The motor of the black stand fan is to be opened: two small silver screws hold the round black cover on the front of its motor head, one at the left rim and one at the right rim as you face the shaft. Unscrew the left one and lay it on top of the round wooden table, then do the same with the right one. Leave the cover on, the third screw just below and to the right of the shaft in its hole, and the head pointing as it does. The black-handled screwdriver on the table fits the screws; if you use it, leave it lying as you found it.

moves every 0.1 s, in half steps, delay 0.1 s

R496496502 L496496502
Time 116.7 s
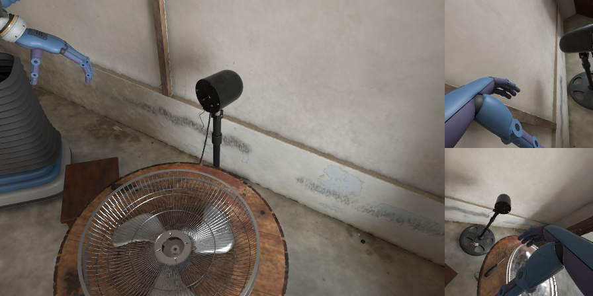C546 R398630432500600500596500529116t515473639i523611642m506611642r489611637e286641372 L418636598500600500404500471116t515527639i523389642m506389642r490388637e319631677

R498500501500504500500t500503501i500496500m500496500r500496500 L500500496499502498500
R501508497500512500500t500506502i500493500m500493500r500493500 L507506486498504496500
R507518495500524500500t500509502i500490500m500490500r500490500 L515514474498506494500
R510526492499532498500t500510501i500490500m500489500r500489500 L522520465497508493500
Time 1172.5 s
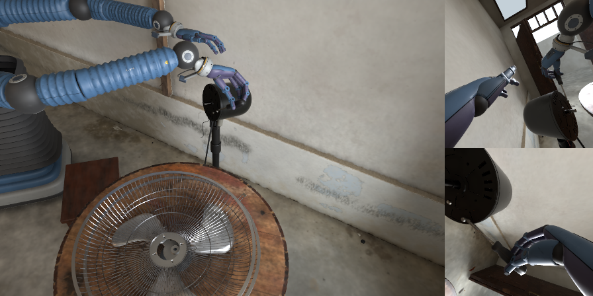C546 R523671462549571449573498568022t515523645i523560642m506561643r489561637e364647438 L490671529543572446421559517000t562380584i533372636m482361634r480375635e343662624

hold
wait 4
R494492502
hold
hold
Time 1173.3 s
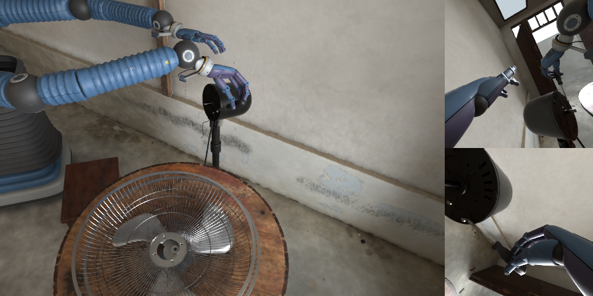C546 R523671462549571449573498568022t515523645i523560642m506561643r489561637e364646438 L490671529543572446421559517000t562380584i533372636m482361634r480375635e343662624

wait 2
R494492500499500498500
R494490500499502498500
R494490500501502497500
R494490500501502497500
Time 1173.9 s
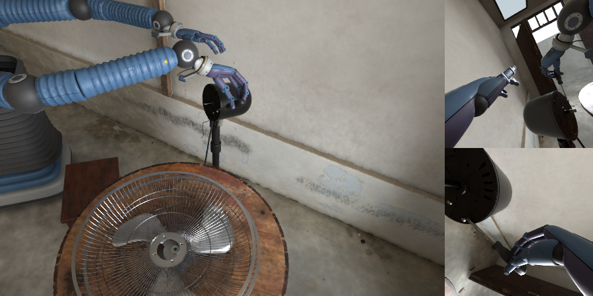C546 R523670462549570448574498567022t515523645i523560642m506561643r489561637e364646438 L490671529543572446421559517000t562380584i533372636m482361634r480375635e343662624

R495488498501502497500
R495486498500502496500
R494484496500504496500
R494482490500504496500
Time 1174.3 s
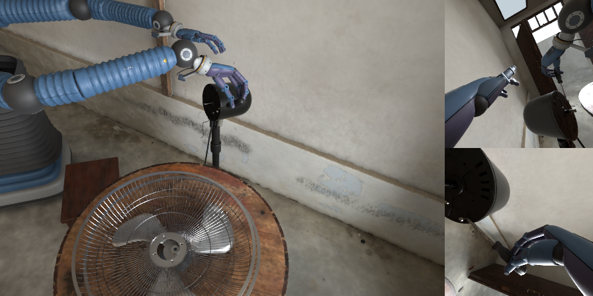C546 R522669462550570448575496566022t515523645i523560642m506561643r489561637e363646436 L490671529543572446421559517000t562380584i533372636m482361634r480375635e343662624

R492482490501502497500
R490480487
R490480487
R492484490
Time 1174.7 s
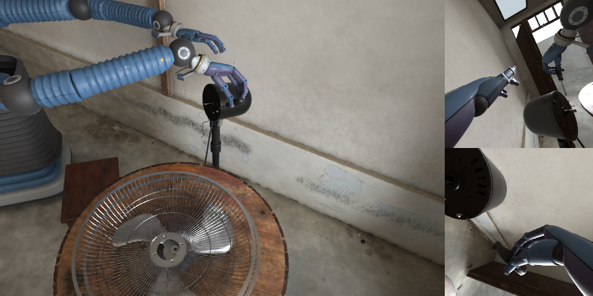C546 R521666459550569448576494565022t515523645i523560642m506561643r489561637e362645434 L489671529543572446421559517000t562380584i533372636m482361634r480375635e343662624

hold
hold
hold
R480488489503504501500
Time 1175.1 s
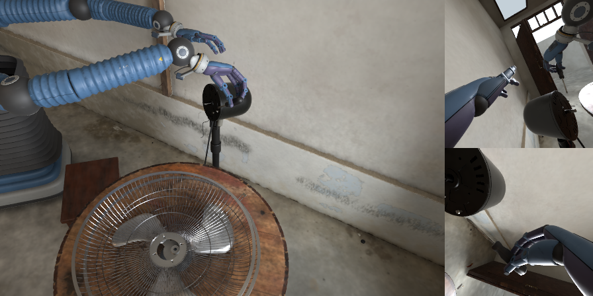C546 R521665458550569448576494565022t515523645i523560642m506561643r489561637e361645433 L490671529543572446421559517000t562380584i533372636m482361634r480375635e343662624

R461480475505506502500e486494476 L492494501
R440474464513512505500
R429478464517518510500
R435484475521522515500 L494492502
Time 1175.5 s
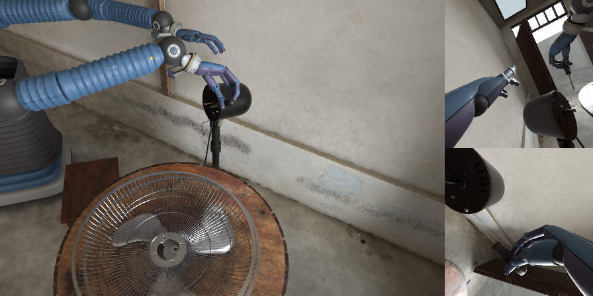C546 R512662452545574449580492559022t515523645i523560642m506561643r489561637e357643426 L489671529543572446421559517000t562380584i533372636m482361634r480375635e343662624

R445494488523526514500
R450504495523528514500
R450504495523528514500 L494498502
R449500491521528513500e494498492
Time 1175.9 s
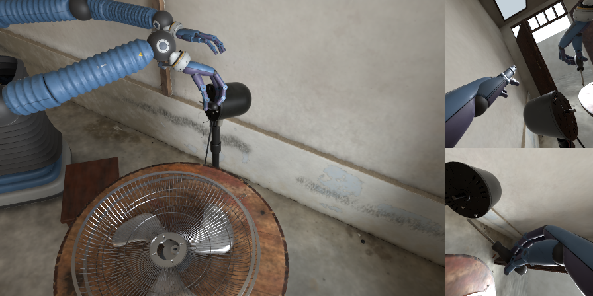C546 R500663449528585456590492542022t515523645i523560642m506561643r489561637e352643420 L489671529543572446421559517000t562380584i533372636m482361634r480375635e343662624

R449500491521530513500e492494492
R449500493520532511500
R449504493518532512500 L494498500
R449506491517532510500
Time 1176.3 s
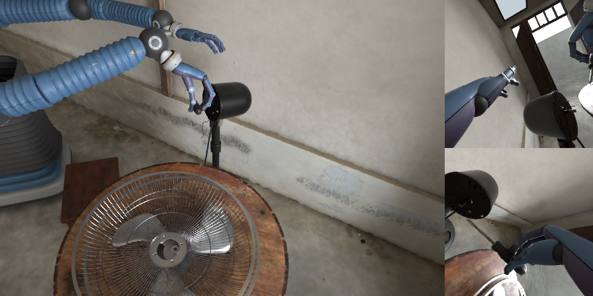C546 R488665448511593465598496520022t515523645i523560642m506561643r489561637e348641416 L489671529543572446421559517000t562380584i533372636m482361634r480375635e343662624

R449502491517532510500
R447502492516534508500
R447502492514534507500
R447504492512534508500e491502489
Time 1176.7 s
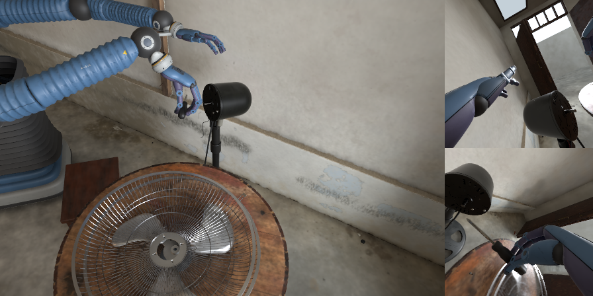C546 R477667446498597476600501495022t515523645i523560642m506561643r489561637e345643411 L489671529543572446421559517000t562380584i533372636m482361634r480375635e343662624

R449506491512536508500e491504489
R450512488511536506500e490506487
R452518488510536504500
R453522485509536505500
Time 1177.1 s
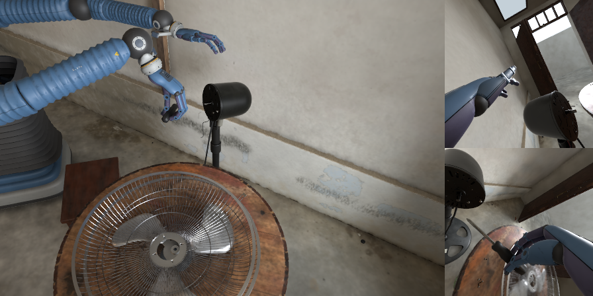C546 R466670444489598486595507470022t515523645i523560642m506561643r489561637e341643406 L489670528543572446421559517000t562380584i533372636m482361634r480375635e343662624

R453520487508536503500
R452520488505536502500t501529498m500490495
R451522486505538502500
R452522488505538502500
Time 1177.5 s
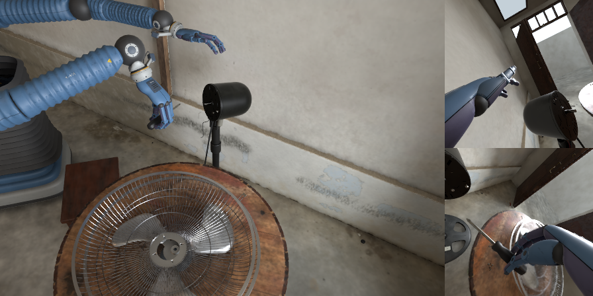C546 R456676442484599495583511446022t515523645i523560642m506561643r489561637e337646401 L489671528543572446421559517000t562380584i533372636m482361634r480375635e343662624

R451522486504538500500e487512484
R452522488502538499500
R450520488499538498500
R450524488499538498500
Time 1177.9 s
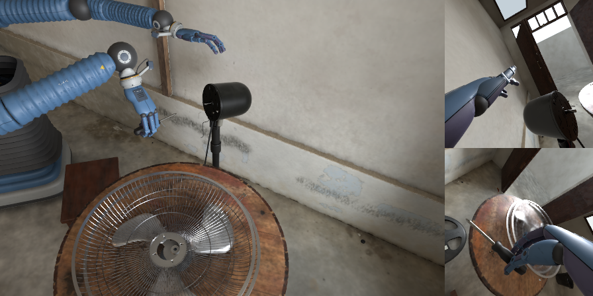C546 R446682439485599502565512425022t515523645i523560642m506561642r489561637e332649396 L489670528543572446421559517000t562380584i533372636m482361634r480375635e343662624

R451522486499538498500 L494496502
R449522486498536496500
R448522489496536495500
R450522488496536495500e483512485
